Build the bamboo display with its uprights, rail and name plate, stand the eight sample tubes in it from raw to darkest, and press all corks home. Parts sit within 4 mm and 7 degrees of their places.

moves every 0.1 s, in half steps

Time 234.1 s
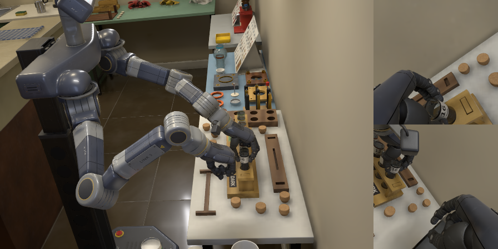C530 R506675476500600500594500534000t517547621i521573625m505533583r490540566l479539559e419666462 L529696527501600499400501504025t515474625i524435626m506434625r490458556l478458551e475653604

L498508502
L498508502
L498512502
L498516502
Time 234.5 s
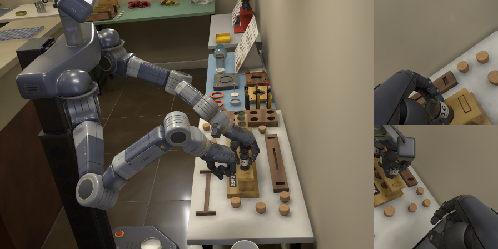C530 R506675476500600500594500534000t517547621i521573625m505533583r490540566l479539559e419666462 L529699527501600499400501504025t515474625i524435626m506434625r490458556l478458551e474654604

L498510502
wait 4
L496500502
hold
hold
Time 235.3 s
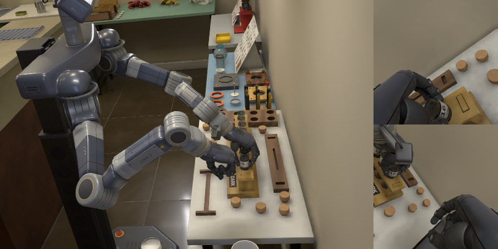C530 R506675476500600500594500534000t517547621i521573625m505533583r490540566l479539559e419666462 L529700527501600499400501504025t515474625i524435626m506434625r490458556l478458551e474655604

hold
R504504506t498475503i502498500m501526537 Lt501493498i500503499m500503499
R510510508t498467503i502507500m501547542 L498498502t500501500i500501500m500501500
R514514512500502500500i502507500 Lt500502500i500498500m500499500
R516516512 Lt500503500i500497500m500497500
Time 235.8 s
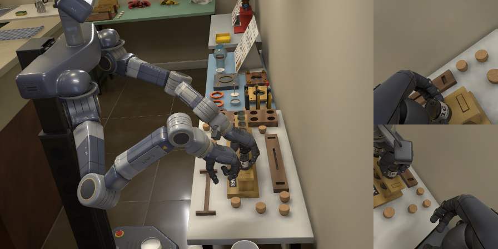C530 R508677478500600500594500534040t515520625i523577626m506572624r490540566l479539559e420667463 L529700527501600499400501504027t515476625i524434626m507433626r490458556l478458551e474655604

R518516514 Lt500503500i500495500m500496500
R518518514500502500500 L498492502t500506500i500492500m500492500r500501502l500501501
R520522516 L498468502t500509500i500489500m500489500r500503503l500501504
R522522516 L498440504500502500500m500492500r500501506l500501503
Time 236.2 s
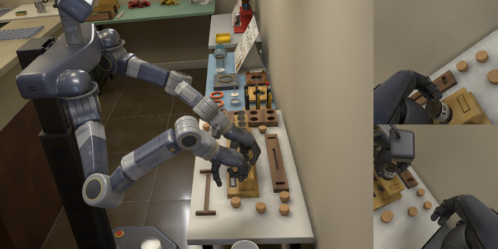C530 R513681480500600500594500533050t515514624i524579625m506580625r490540566l479539559e423669465 L528698527501600499400501504041t515482625i524426626m507425626r490459558l478459552e474654603

R522520516498502500500 L498422506500506500500r500501504l501501506
R522520516 L502414514500512500500t500501500r500501504e516464514
R520522516500502498500 L507414534500518500500r500500502e523464532
R520522516 L515422556500520500500r500500502l500500502e525472552
